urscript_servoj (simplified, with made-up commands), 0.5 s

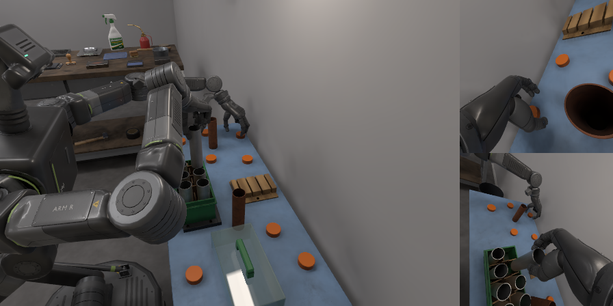R joints 113 25 -73 102 -93 77 -147, 471 26 254, 2 1 -100, 67 74 2, 30, tips 15 25 124, 24 70 125, 6 71 125, -10 42 56, -22 42 51. L joints 99 42 -93 51 114 -57 -39, 686 329 55, 1 0 -100, -77 64 -1, 57, tips 15 -11 124, 24 -82 125, 6 -83 125, -10 -40 66, -21 -39 60. Torso joints 190. Base. Camera 398 -667 659, 21 79 -57, 97 -26 0
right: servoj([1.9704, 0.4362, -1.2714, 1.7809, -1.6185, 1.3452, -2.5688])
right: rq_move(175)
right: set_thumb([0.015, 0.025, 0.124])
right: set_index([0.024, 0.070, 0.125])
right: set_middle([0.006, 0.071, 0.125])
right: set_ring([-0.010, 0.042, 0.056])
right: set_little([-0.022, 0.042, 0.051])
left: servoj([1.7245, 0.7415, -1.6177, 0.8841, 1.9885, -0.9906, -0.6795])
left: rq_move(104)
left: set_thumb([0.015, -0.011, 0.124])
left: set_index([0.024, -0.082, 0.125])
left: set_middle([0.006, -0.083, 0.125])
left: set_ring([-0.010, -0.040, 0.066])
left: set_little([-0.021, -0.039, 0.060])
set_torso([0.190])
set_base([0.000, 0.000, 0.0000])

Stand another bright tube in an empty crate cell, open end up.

right: servoj([1.9684, 0.4412, -1.2709, 1.7849, -1.6186, 1.3450, -2.5702])
right: rq_move(214)
right: set_thumb([0.015, 0.042, 0.120])
right: set_index([0.023, 0.061, 0.123])
right: set_middle([0.006, 0.061, 0.122])
right: set_ring([-0.011, 0.042, 0.056])
right: set_little([-0.021, 0.041, 0.052])
left: rq_move(103)
left: set_index([0.024, -0.083, 0.125])
left: set_little([-0.021, -0.039, 0.059])
set_base([0.000, 0.000, 0.0001])
